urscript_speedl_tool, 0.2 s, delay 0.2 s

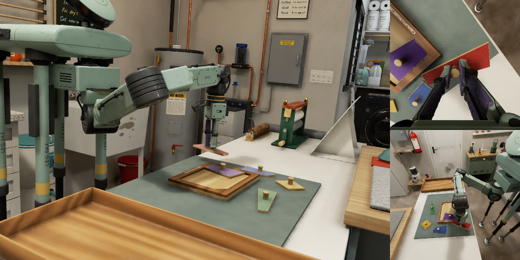R 81 269 1171, 0 100 0, -29 0 96, 15. Base. Camera 360, 1 19 98, 100 -7 0

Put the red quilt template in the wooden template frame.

speedl(in_tool([0.063, -0.210, 0.000, 0.01, 0.01, 1.53]), a=5)
rq_move(254)
set_base([0.000, 0.000, 0.00])
